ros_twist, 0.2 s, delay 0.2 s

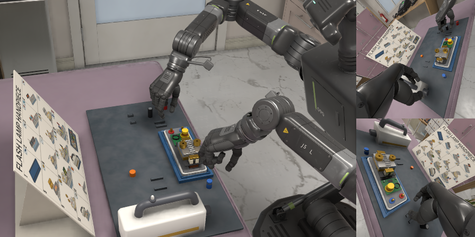R 536 -263 83, -1 0 -100, 86 50 -1, 15, tips 15 25 125, 15 68 125, 6 43 70, -10 40 64, -22 40 58. L 522 107 180, 0 1 -100, -76 65 1, 25, tips 15 -27 124, 24 -67 125, 6 -67 125, -10 -40 66, -22 -39 59. Camera 922 867 950, -28 -75 -60, -94 33 3

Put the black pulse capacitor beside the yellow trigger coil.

right_twist: {linear: {x: 0.046, y: -0.132, z: -0.039}, angular: {x: 0.02, y: -0.01, z: 0.00}}
right_gripper: {position: 0.015}
right_thumb: {thumb_x: 0.000, thumb_y: 0.000, thumb_z: 0.000}
right_index: {index_x: 0.000, index_y: 0.000, index_z: 0.000}
right_middle: {middle_x: 0.000, middle_y: 0.000, middle_z: 0.000}
right_ring: {ring_x: 0.000, ring_y: 0.000, ring_z: 0.000}
right_little: {little_x: 0.000, little_y: 0.000, little_z: 0.000}
left_twist: {linear: {x: 0.000, y: 0.000, z: 0.000}, angular: {x: 0.00, y: 0.00, z: 0.00}}
left_gripper: {position: 0.025}
left_thumb: {thumb_x: 0.000, thumb_y: 0.000, thumb_z: 0.000}
left_index: {index_x: 0.000, index_y: 0.000, index_z: 0.000}
left_middle: {middle_x: 0.000, middle_y: 0.000, middle_z: 0.000}
left_ring: {ring_x: 0.000, ring_y: 0.000, ring_z: 0.000}
left_little: {little_x: 0.000, little_y: 0.000, little_z: 0.000}
